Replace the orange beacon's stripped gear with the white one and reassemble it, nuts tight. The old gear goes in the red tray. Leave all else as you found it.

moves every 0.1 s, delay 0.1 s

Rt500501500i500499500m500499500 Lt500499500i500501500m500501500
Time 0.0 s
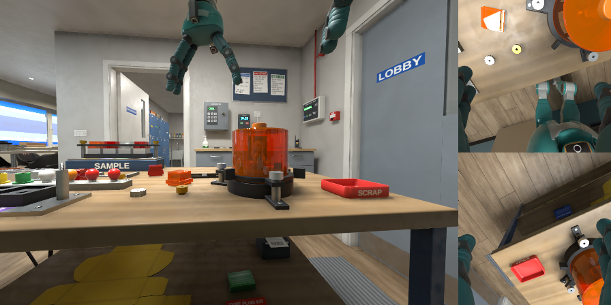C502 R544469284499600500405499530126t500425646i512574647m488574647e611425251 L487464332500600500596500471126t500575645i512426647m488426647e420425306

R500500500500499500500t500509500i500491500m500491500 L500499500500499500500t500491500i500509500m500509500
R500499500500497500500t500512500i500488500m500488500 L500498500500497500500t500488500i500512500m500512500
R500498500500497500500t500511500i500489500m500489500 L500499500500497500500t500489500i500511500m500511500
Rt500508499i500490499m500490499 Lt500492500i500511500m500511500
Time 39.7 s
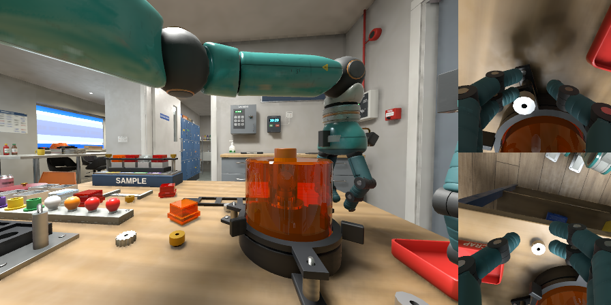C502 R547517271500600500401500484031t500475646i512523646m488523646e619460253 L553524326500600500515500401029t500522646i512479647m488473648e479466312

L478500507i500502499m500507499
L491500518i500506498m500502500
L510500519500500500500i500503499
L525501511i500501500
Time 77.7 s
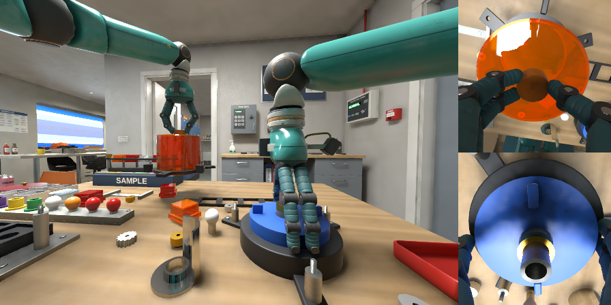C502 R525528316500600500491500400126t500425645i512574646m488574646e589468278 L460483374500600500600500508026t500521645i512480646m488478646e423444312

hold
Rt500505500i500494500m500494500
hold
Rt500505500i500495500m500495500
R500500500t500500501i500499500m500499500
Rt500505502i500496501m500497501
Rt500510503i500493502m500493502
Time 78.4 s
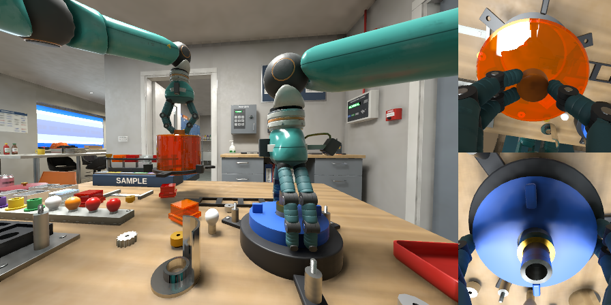C502 R525528316500600500491500400124t500428645i512569646m488569646e589468278 L460483374500600500600500508026t500521645i512480646m488478646e423444312

Rt500513503i500491503m500491503
Ri500490503m500490503
Ri500489503m500489503
Rt500511502
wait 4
R500492500e501492499
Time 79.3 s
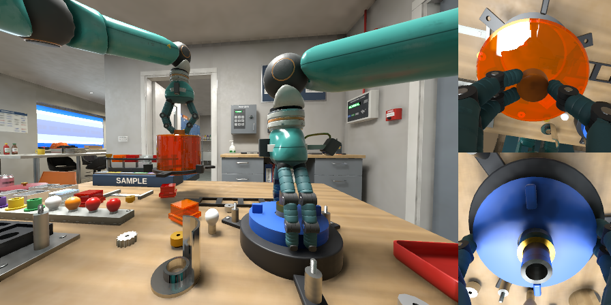C502 R525528316500600500491500400121t500430646i512568647m488568647e589468278 L460483374500600500600500508026t500521645i512480646m488478646e423444312

R500484500 Lt500479492i500515495m500516495
R500476500
R500471500
R501467500
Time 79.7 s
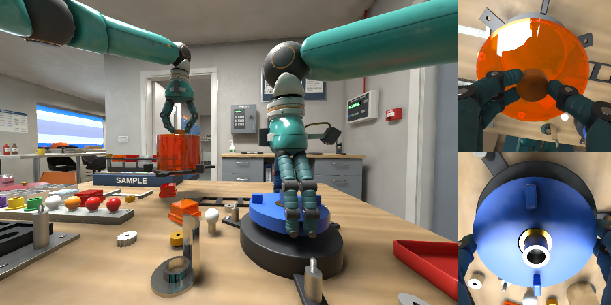C502 R525524316500600500491500400121t500430646i512568647m488568647e589464277 L460483374500600500600500508026t500521645i512480646m488478646e423444312

R503468500
R512476504
R523486509
R536494515
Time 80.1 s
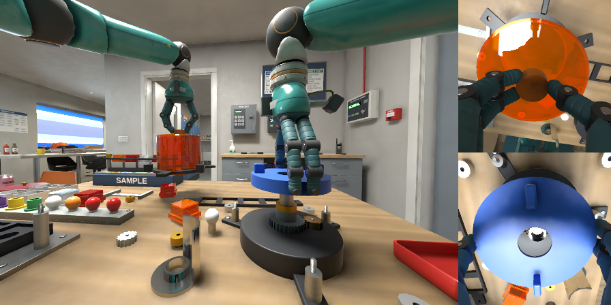C502 R527510316500600500491500400121t500430646i512568647m488568647e590458276 L460483374500600500600500508026t500521645i512479646m488477647e423444312

R546499518e521498488
R550503519
R550506519500500500500
R549512520
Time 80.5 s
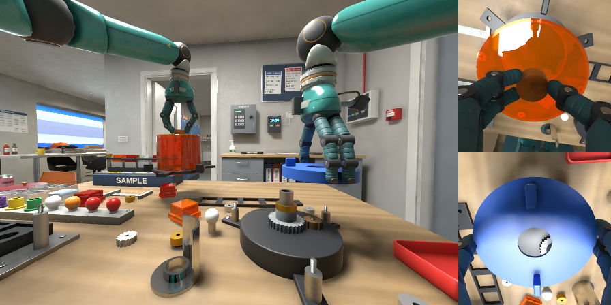C502 R542508323500600500491500400121t500430646i512568647m488568647e598458272 L460483374500600500600500508026t500521645i512479646m488477647e423444312

R549516520
R546521518
R542526517
R532531513
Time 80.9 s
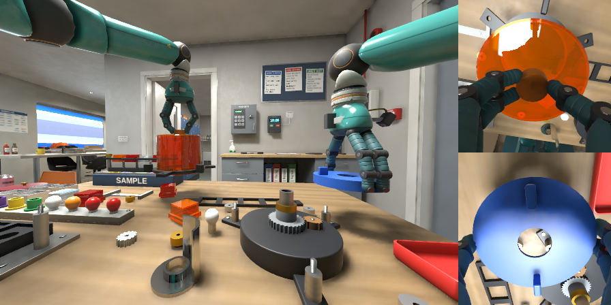C502 R565515333500600500491500400121t500430646i512568647m488568647e604463269 L460483374500600500600500508026t500521645i512479646m488477647e423444312

R523533509
R512529505e502511499
R505523502
R502518501
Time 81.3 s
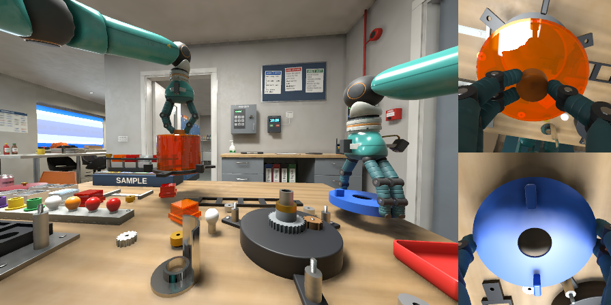C502 R576529337500600500491500400121t500430646i512568647m488568647e606470268 L460483374500600500600500508026t500521645i512479646m488477647e423444312

R501516500
R500509500
hold
hold
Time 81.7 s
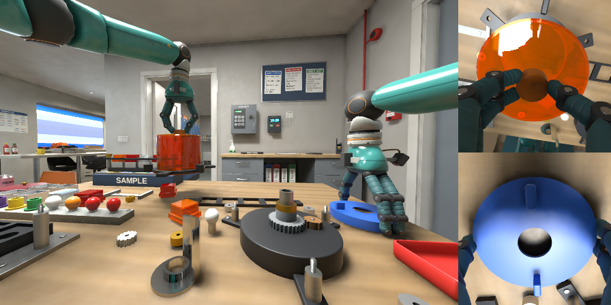C502 R576535337500600500491500400121t500430646i512568647m488568647e606473268 L460483374500600500600500508026t500521645i512479646m488477647e423444312

R500500499500499500500t500509503i500493502m500493502
R500500500t500503501i500498501m500498501
Rt500499500i500501500m500501500
R500498500t500498500i500502500m500502500
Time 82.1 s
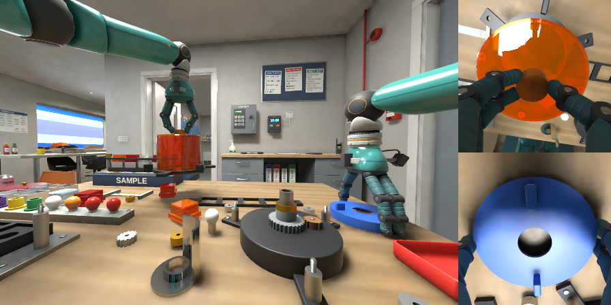C502 R576535337500600500492500400122t500430646i512569647m488569647e606473268 L460483374500600500600500508026t500521645i512479646m488477647e423444312

R500490499t500497500i500503500m500503500
R500481499t500497500i500503500
R500478500500501500500i500503500m500502500
R499481500m500501500
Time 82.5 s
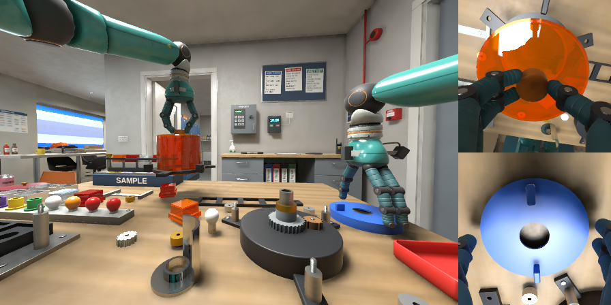C502 R576530337500600500492500400126t500426645i512573647m488573647e606471268 L460483374500600500600500508026t500521645i512479646m488477647e423444312

R500489500m500501500
hold
hold
hold
R499497499t500509500i500492500m500491500
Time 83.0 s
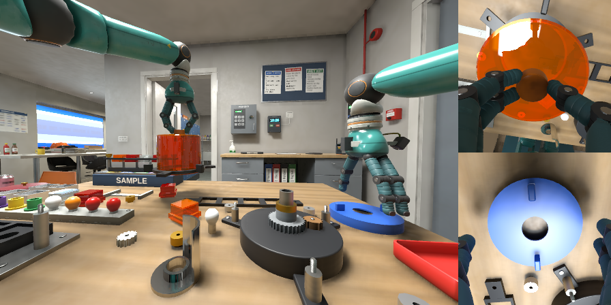C502 R576526337500600500491500400126t500425645i512574647m488574647e606469268 L460483374500600500600500508026t500521645i512479646m488477647e423444312

R498494499t500513500i500488500m500488500
R495493497500499500500t500512500i500489500m500489500
R492494495500498500500t500509500i500490500m500489500
R489494494500498500500t500506500i500489500m500489500
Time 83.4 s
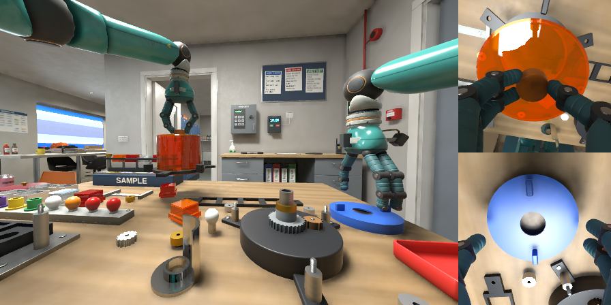C502 R575524336500600500492500400107t500438646i512562647m488562647e606468268 L460483374500600500600500508026t500521645i512479646m488477647e423444312

R486495493500498500500t500505500i500489500m500489500
R483495491500497500500t500505500i500489500m500489500
R480495490500496500500t500506500i500489500m500489500e499494500
R479496489500496500500t500507500i500489500m500489500
